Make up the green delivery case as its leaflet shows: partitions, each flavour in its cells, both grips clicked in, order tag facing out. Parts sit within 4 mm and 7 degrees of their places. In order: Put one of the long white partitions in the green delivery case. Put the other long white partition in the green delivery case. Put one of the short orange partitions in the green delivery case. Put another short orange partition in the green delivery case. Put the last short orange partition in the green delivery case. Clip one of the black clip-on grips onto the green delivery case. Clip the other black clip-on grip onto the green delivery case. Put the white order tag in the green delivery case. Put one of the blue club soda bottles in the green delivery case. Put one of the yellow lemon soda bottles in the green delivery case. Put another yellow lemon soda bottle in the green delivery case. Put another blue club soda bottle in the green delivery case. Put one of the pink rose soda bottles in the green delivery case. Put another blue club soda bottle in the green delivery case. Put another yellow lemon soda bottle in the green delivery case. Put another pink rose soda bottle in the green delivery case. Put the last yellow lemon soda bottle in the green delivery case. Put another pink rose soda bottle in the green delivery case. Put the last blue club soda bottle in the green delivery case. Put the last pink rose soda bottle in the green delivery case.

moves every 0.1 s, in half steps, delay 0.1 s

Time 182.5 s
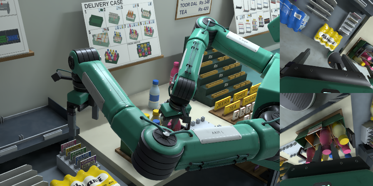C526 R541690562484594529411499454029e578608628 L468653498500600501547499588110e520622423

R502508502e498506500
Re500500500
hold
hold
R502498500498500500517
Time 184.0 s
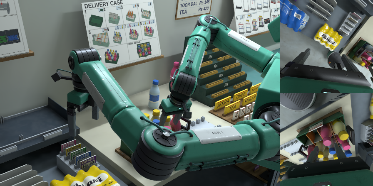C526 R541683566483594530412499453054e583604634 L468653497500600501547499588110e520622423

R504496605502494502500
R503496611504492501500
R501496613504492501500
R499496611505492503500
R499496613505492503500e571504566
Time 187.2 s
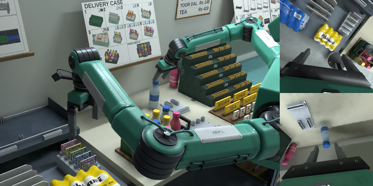C526 R537687676468588534426500433054e642615680 L468653498500600501547499588110e520622423

R490530514
R492528511
R493524509500498500460
R497514505500498500460
R500504502500500500460
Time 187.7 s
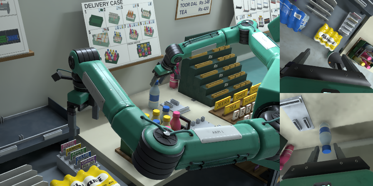C526 R535694679468589534426500432029e639619680 L468653498500600501547499588110e520622423

R502498500500500502471
hold
hold
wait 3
R502478498e497486496
R505458491
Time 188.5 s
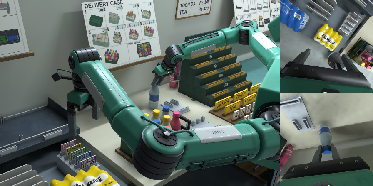C526 R535693679468588534426500432029e639618680 L468653498500600501547499588110e520622423

R509436468
R516426445
R521424428
R524428417e496462488
R525432413e492458485
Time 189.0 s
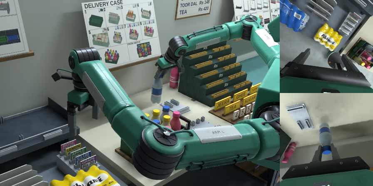C526 R538675664468588534426499432029e642609678 L468653498500600501547499588110e520622423

R525436411e487460484
R524438407e481462483
R524440405e477460479
R526446403e472460476
R525450401e467460471
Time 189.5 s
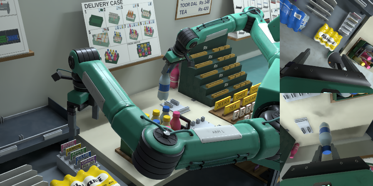C526 R544660639468588534426499432029e638598673 L468653498500600501547499588110e520622423

R523454399e463458467
R523458399e458456462
R523462397e453456457
R522468395e448458451
R520476394e443460446
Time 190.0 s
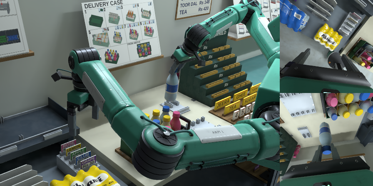C526 R549650615468588534426499432029e627587663 L468653498500600501547499588110e520622423

R518482392e440462440
R518492392e435468435
R516506394e433474429
R511526401e428484426
R504546410
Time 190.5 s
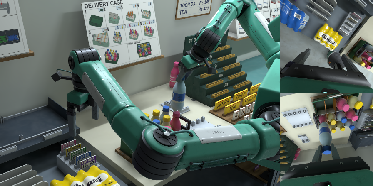C526 R553649586468588534426499432029e610578645 L468653497500600501547499588110e520622423

R499562429500500500500
R497572452
R500564476
R503546491
R504522497
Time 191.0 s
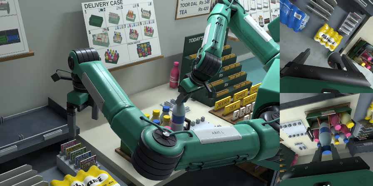C526 R552666572468588534426499432029e596584635 L468653498500600501547499588110e520622423

hold
hold
hold
hold
hold
R505496503
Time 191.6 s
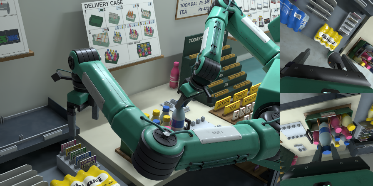C526 R552668572468588534426499432029e595584635 L468653498500600501547499588110e520622423

hold
hold
hold
R504508499e496502499
R504518499498502498500e492510499
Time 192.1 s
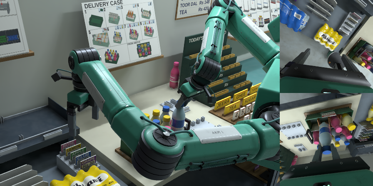C526 R552669572468588534426499432029e595584635 L468653498500600501547499588110e520622423

R504526499e488516502
R502528502498500500500e488518500
R502536502e483520496
R504542499e479524495
R504548499e477530493
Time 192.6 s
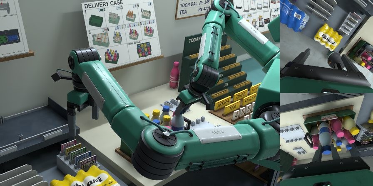C526 R552679572468589533426498433029e591589634 L468653498500600501547499588110e520622423

R504550501e477532493
R502548502e479530493
R502540500
R504530499
R504518499
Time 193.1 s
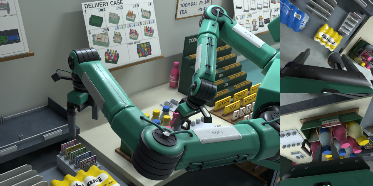C526 R552691572468589533426499433029e586596633 L468653498500600501547499588110e520622423

R504508501
hold
hold
hold
R502498500500500500517
hold
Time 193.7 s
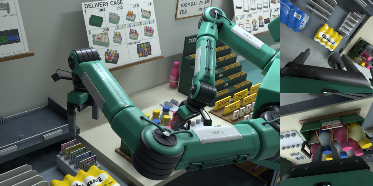C526 R552692572468589533426499433029e585597632 L468653498500600501547499588110e520622423

hold
hold
R502488502
R502468502
R503446508
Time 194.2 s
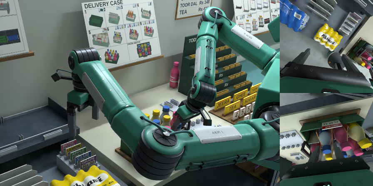C526 R552689572469589533426499433046e586595633 L468653498500600501547499588110e520622423

R505434519500502502500
R506430542500508502500
R506432566500512500500e564464551
R507438588502516500500
R509446598502520500500
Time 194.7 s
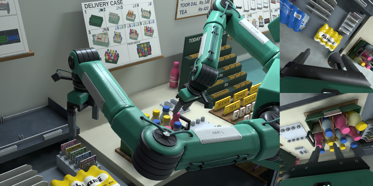C526 R552673583470589535422498437046e602586644 L468653498500600501547499588110e520622423

R510456602502522502500
R510464606502524502500
R510472608502526502500e570502550
R511476610502528500500e567504544
R511480610502528500500e563510541
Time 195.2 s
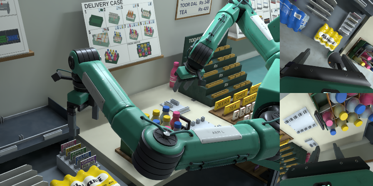C526 R555664611478588542410498456046e622585659 L468653498500600501547499588110e520622423

R511484612502528502500e559516540
R511486612504530501500e554516536
R511488612502530500500e547518529
R511490612502530500500e544518526
R511492610502530502500e540520524
